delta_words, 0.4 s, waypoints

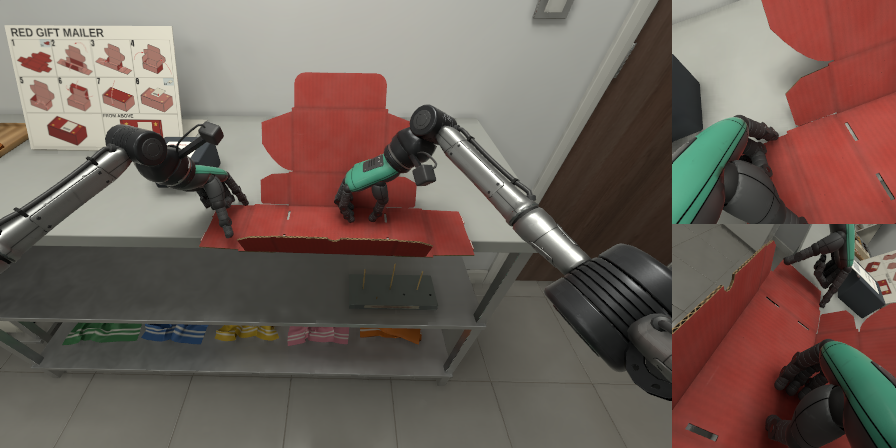R 52 426 469, 0 100 2, -99 0 11, 28, tips 14 25 124, 21 67 125, 4 70 125, -13 70 122, -27 73 109. L -199 420 462, 36 91 -20, 0 -22 -98, 74, tips 15 12 123, 15 -110 122, 6 -43 75, -10 -40 66, -21 -39 60. Base. Head 0 38. Camera 1323, 0 69 72, 100 0 0

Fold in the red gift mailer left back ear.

R right 1 down 16 near 1 tipnear 1 open 2t501499501i500502501m500500501r500500500l500500500 L right 8 up 12 away 6 tipnear 1 close 5t501499500i499507503m500500500r500500501l501500500 B500500500
